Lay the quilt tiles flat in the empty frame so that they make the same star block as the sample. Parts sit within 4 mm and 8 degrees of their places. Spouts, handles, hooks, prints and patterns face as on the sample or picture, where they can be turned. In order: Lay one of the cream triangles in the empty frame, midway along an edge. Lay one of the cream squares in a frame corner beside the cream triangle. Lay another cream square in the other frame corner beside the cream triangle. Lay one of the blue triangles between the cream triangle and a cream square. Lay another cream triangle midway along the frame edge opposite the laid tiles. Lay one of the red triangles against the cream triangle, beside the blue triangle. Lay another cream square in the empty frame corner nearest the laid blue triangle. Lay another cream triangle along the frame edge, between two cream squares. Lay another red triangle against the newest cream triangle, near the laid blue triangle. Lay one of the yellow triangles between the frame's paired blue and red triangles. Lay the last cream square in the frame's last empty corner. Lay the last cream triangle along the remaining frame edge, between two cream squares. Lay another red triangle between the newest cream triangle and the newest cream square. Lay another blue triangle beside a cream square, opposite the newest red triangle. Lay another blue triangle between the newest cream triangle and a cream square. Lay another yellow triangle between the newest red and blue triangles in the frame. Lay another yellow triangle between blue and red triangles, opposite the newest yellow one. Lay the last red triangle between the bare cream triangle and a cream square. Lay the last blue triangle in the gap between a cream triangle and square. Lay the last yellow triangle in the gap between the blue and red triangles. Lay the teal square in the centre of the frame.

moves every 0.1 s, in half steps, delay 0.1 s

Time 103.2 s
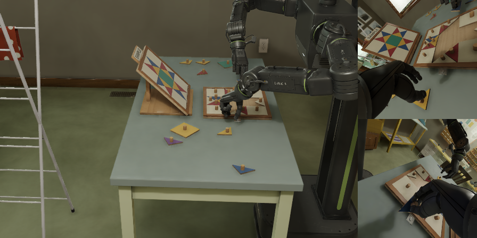C529 R566685674500600501511501401006t513530604i520549605m505550605r492534553l482533548e582625766 L546686592501600500572500431025t512479604i520442605m505442605r492467555l483467550e618625531

R485524442498492500500 L488520470498480500500
R492528466 L494522482498486500500
R496526484 L498518494
R500520494 L500514498
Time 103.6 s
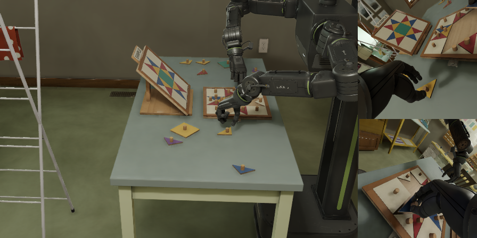C529 R563688662501600500516500401006t513530604i520549605m505550605r492534553l482533548e573628755 L543689586500600500582500442025t512479604i520442605m505442605r492467555l483467550e620626531

hold
L502506502
hold
L502502502
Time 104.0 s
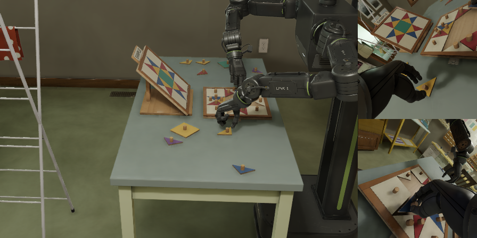C529 R563690661500600500516500401006t513530604i520549605m505550605r492534553l482533548e573629754 L543690586500600500582500443025t512479604i520442605m505442605r492467555l483467550e619626531

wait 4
R502502504 L502500504
hold
hold
hold
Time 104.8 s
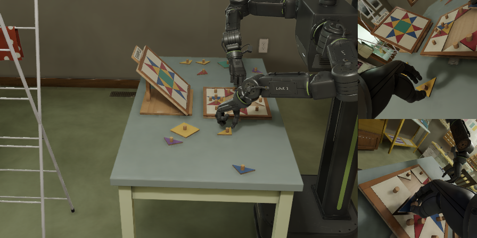C529 R563690662500600500516500401006t513530604i520549605m505550605r492534553l482533548e573629754 L543690586500600500582500443025t512479604i520442605m505442605r492467555l483467550e619626531

hold
R502504504500498500500
R504510504500494500500
R504514504
R504516504
R504514506
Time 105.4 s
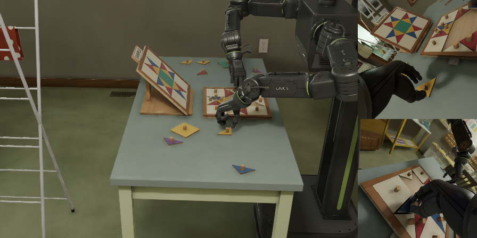C529 R563691662500600500518500402006t513530604i520549605m505550605r492534553l482533548e573630754 L543690586500600500582500443025t512479604i520442605m505442605r492467555l483467550e619626531

R504512508
R506508510
hold
R504504506
